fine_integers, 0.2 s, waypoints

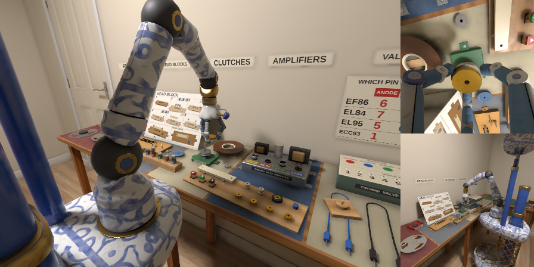R 503 25 900, 0 -1 -100, -74 68 -1, 46, tips 0 -32 146, 27 16 146, -26 15 146. Base. Camera -156 -399 1220, 76 55 -35, 57 -82 -4
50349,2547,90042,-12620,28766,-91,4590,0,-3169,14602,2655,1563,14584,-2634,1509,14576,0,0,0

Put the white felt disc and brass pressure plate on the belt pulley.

50836,5334,89042,-12805,28684,-103,3215,0,-1683,14051,670,380,13710,-883,502,13786,0,43,0
